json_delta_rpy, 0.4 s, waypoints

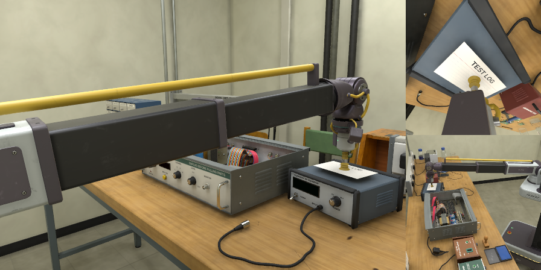R 815 626 95, 0 0 -100, 99 11 0, 0. Camera 550 -144 337, -11 98 -19, 99 11 -3

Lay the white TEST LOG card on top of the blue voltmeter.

{"arm": {"position": {"x": -0.8, "y": -0.4, "z": -14.2}}}
